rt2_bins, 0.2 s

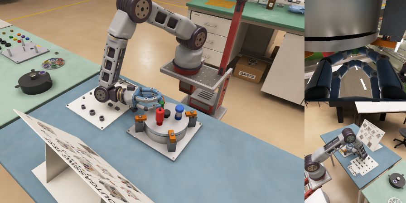R 728 113 123, -31 94 12, -95 -31 0, 14, tips 19 -15 145, 18 15 146, -18 4 145, -18 -5 145. Base. Camera 1277 474 665, -62 -45 -64, -60 80 2

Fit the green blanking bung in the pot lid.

0 128 128 127 128 128 128 224 128 103 142 128 164 153 128 160 154 128 95 154 128 128 128
